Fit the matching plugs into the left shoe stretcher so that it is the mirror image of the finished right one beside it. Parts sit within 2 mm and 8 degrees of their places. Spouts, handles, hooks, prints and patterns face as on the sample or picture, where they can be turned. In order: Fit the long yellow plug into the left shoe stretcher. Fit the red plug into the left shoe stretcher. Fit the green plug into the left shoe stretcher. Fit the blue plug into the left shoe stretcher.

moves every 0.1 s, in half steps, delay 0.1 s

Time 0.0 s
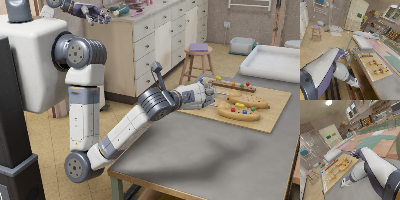C526 R530615513511538592598482495096t515488623i521606624m504606625r487607622l472604602e444661480 L439591660570556456447500415096t515512623i521394624m504394625r487393622l472396602e351631631

hold
B501500498
B503500493
B507500486
B511500478
B514500471
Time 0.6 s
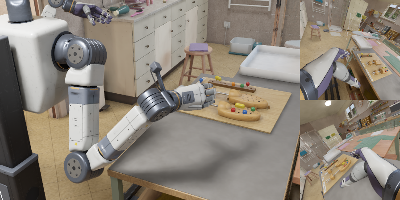C526 R530614512513538592598482493096t515488623i521606624m504606625r487607622l472604602e444661480 L442591660569556455445500416096t515512623i521394624m504394625r487393622l472396602e354631633

B518501464
B522501457
B525502451
B529504444
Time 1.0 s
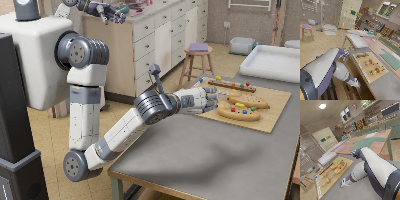C526 R531614504522538590597482484096t515488623i521606624m504606625r487607622l472604602e442661481 L459591661564556448437500422096t515512623i521394624m504394625r487393622l472396602e368631643

B532505439
B536507433
B538509429
B542512424
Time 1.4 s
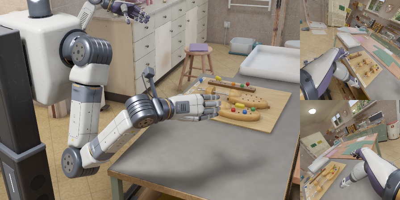C526 R531615493537538585593482467096t515488623i521606624m504606625r487607622l472604602e439661485 L487591659554556438425499434096t515512623i521394624m504394625r487393622l472396602e394631657

B543516421
B545519417
B545522416
B545526414
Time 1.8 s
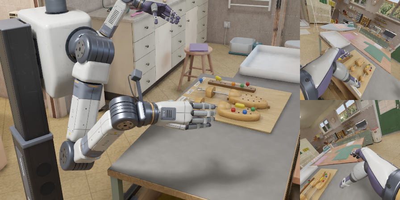C526 R526614481555538574583482447096t515488623i521606624m504606625r487607622l472604602e435661495 L520591653539556427412499453096t515512623i521394624m504394625r487393622l472396602e429631672

B545529411
B543531411
B540534412
B537536412
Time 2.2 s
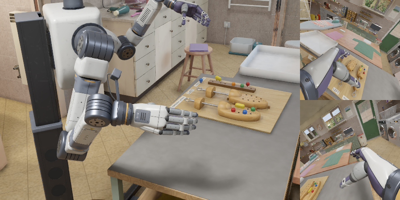C526 R513615474572538558567482428096t515488623i521606624m504606625r487607622l472604602e428661509 L551591642519556420403499476096t515512623i521394624m504394625r487393622l472396602e467631682

B534538414
B530538416
B527538417
B523537421
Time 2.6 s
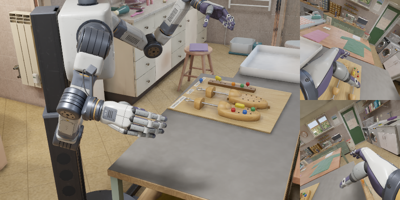C526 R494615472584538538547482414096t515488623i521606624m504606625r487607622l472604602e421661528 L572591626499556417400499501096t515512623i521394624m504394625r487393622l472396602e502631686

B519536424
B515533429
B513530434
B510528439
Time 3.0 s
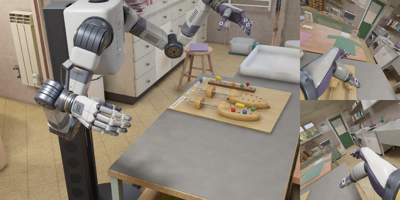C526 R473614476591538519527482405096t515488623i521606624m504606625r487607622l472604602e414661546 L583591609481556420403499523096t515512623i521394624m504394625r487393622l472396602e527631682

B507526444
B505522450
B504519457
B503516464
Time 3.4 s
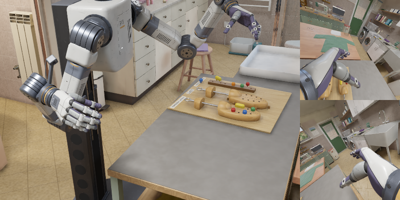C526 R456614481592538504511482402096t515488623i521606624m504606625r487607622l472604602e409661560 L586591595468556424408499538096t515512623i521394624m504394625r487393622l472396602e543631676

B502512471
B501509478
B500506485
B500503493
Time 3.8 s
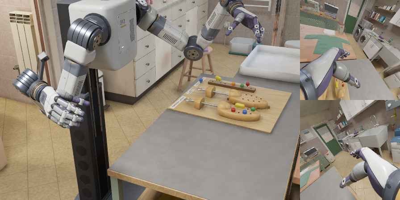C526 R446615485592538495502482402096t515488623i521606624m504606625r487607622l472604602e406661568 L586591586461556427411499547096t515512623i521394624m504394625r487393622l472396602e550631672

hold
hold
hold
hold
